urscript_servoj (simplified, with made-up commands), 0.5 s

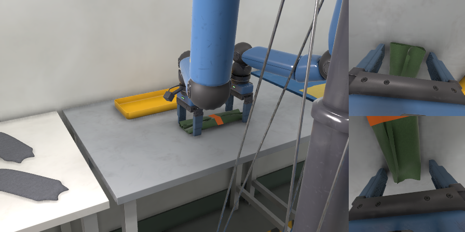R joints -14 -4 95 0 -91 106, 399 -134 15, 0 0 -100, 100 -3 0, 92. L joints -24 0 90 0 -90 -67, 403 69 14, 0 0 -100, 100 -3 0, 92. Torso joints 773. Base. Camera -506 643 574, 78 -44 -44, -49 -87 0
right: servoj([-0.2512, -0.0708, 1.6525, -0.0002, -1.5818, 1.8552])
right: rq_move(6)
left: servoj([-0.4231, 0.0004, 1.5727, 0.0041, -1.5732, -1.1733])
left: rq_move(5)
set_torso([0.773])
set_base([0.000, 0.000, 0.0000])

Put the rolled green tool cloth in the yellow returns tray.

right: servoj([-0.2512, -0.0705, 1.6518, -0.0002, -1.5815, 1.8521])
right: rq_move(114)
left: servoj([-0.4228, 0.0012, 1.5716, 0.0042, -1.5736, -1.1736])
left: rq_move(121)
set_base([0.000, 0.000, -0.0001])
